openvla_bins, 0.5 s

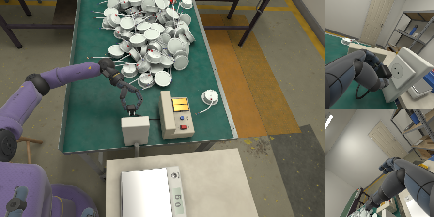R -154 139 275, 28 -79 54, 95 32 -3, 83, tips 17 -11 104, 26 92 107, 7 92 107. L -131 -7 809, 5 100 -6, -99 4 -16, 30, tips 18 -17 106, 26 -63 106, 7 -63 106. Camera 852, 11 -48 -87

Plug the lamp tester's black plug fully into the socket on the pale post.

128 128 128 128 128 128 255 128 128 128 128 128 128 128 128 128 137 136 121 116 127 126 46 127 128 128 128 128 128 128 128 128
